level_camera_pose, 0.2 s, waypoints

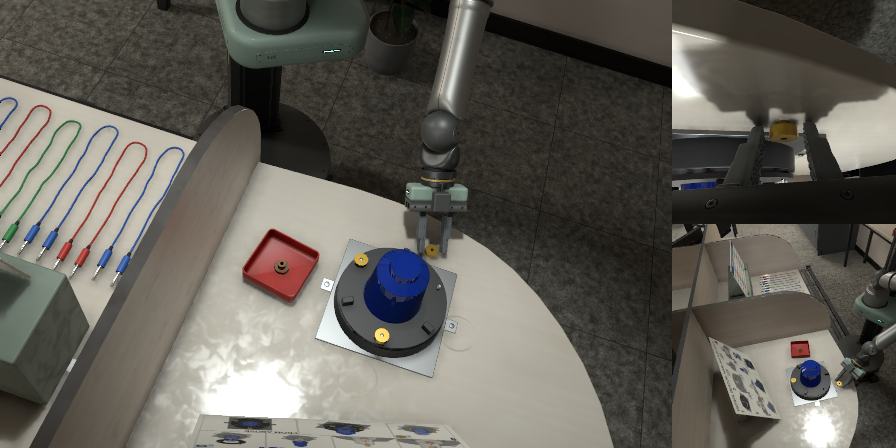R 329 1151 664, 4 70 -71, 100 0 6, 34. Base. Camera 1169, 10 85 52, 99 -12 0
R582788416504570429600500506034 B500500500

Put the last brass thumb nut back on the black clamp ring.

R582787416504571430600500506000
